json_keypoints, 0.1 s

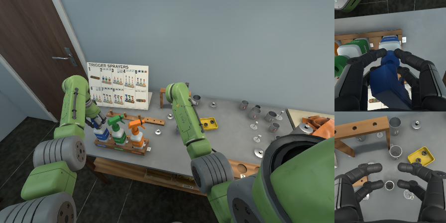R 622 -338 201, 41 -40 -82, -70 -71 0, 25, tips 18 -21 131, 18 21 131, -18 21 131, -18 -21 131. L 697 129 167, 0 0 -100, 65 76 0, 12, tips 19 14 145, 18 -14 145, -18 -14 145, -18 13 145. Base. Head -22 48. Camera 110 -30 808, 62 -25 -74, -37 -93 0
{"right": {"points": [573.1, -289.7, 298.9, 638.0, -321.8, 200.5, 606.2, -354.3, 200.6], "thumb": [18.4, -20.7, 130.6], "index": [18.4, 20.7, 130.7], "middle": [-18.4, 20.7, 130.8], "ring": [-18.4, -20.9, 130.7]}, "left": {"points": [697.1, 129.5, 287.0, 707.6, 141.3, 167.0, 686.7, 116.6, 167.1], "thumb": [18.7, 14.1, 145.0], "index": [18.4, -14.2, 145.1], "middle": [-18.4, -13.7, 145.2], "ring": [-18.4, 12.6, 145.4]}, "base": [0.0, 0.0, 0.000], "head": [-0.382, 0.835]}

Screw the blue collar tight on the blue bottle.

{"right": {"points": [572.7, -290.0, 299.0, 637.5, -322.0, 200.6, 605.7, -354.5, 200.8], "thumb": [18.4, -21.0, 130.6], "index": [18.4, 20.8, 130.6], "middle": [-18.4, 21.1, 130.8], "ring": [-18.4, -21.0, 130.9]}, "left": {"points": [696.3, 128.9, 288.0, 704.3, 135.2, 168.0, 688.5, 122.9, 168.0], "thumb": [18.0, 4.7, 141.3], "index": [18.4, 1.3, 138.3], "middle": [-18.4, 1.9, 138.3], "ring": [-18.4, -2.9, 138.5]}, "base": [0.1, 0.0, 0.000]}
